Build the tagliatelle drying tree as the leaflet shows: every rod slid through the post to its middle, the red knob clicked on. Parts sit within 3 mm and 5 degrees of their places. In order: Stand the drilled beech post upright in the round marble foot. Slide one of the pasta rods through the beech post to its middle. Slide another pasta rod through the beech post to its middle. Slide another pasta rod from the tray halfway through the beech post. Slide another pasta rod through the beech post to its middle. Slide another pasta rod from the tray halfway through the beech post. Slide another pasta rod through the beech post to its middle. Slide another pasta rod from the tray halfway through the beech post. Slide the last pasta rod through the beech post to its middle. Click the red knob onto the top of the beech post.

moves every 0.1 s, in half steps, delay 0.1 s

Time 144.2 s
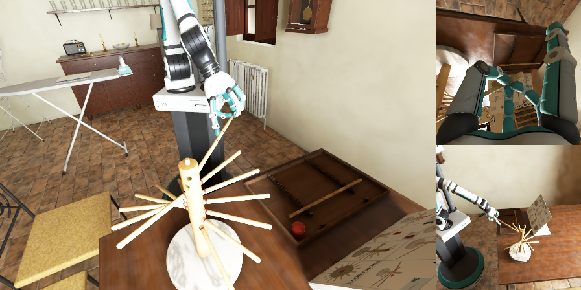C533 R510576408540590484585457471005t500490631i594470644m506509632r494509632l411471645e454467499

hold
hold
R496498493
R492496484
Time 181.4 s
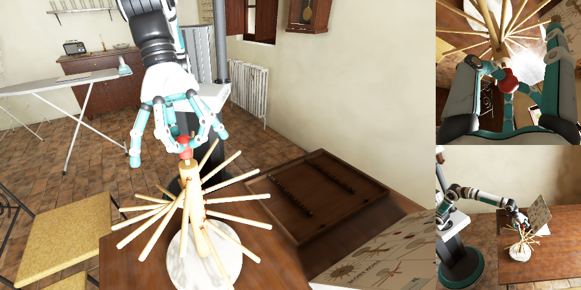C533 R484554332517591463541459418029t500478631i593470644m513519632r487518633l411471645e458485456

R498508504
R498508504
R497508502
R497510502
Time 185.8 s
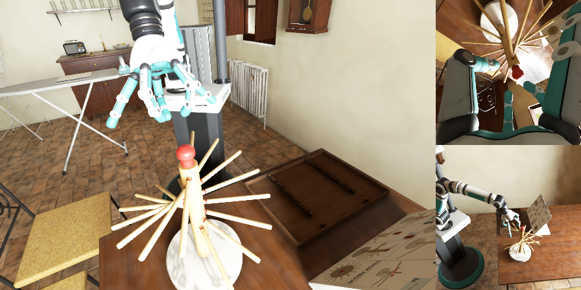C533 R473544354517591462541459419060t500462640i613463630m522531640r478531640l388463630e453471480

R465488571
R471490557
R478492543
R484492530
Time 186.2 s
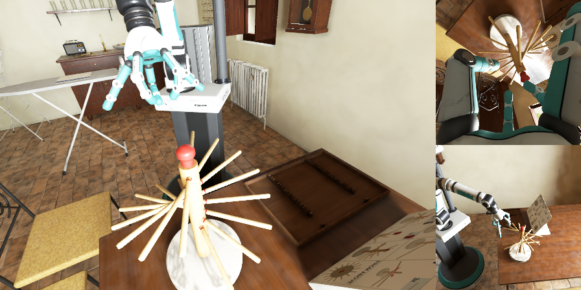C533 R466542367517591462541459419060t500462640i613463630m522531640r478531640l387463629e451468492

R492496517
R497498507500500500500
hold
hold
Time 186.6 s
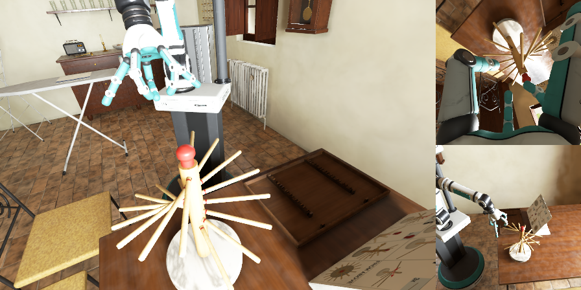C533 R465541370517591463541459419060t500462640i613463630m522531640r478531640l387463629e451468494

hold
hold
hold
hold
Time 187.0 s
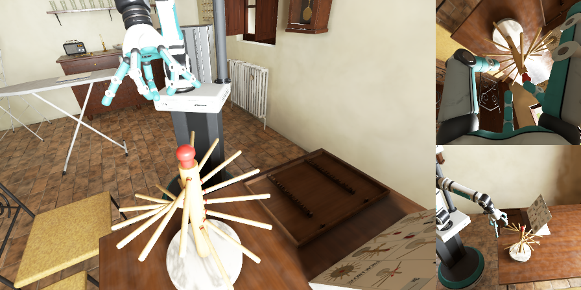C533 R465541370517591463541459419060t500462640i613463630m522531640r478531640l387463629e451468494

hold
hold
hold
hold
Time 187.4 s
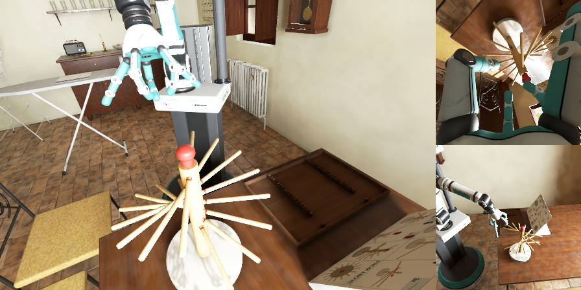C533 R465541370517591463541459419060t500462640i613463630m522531640r478531640l387463629e451468494

done
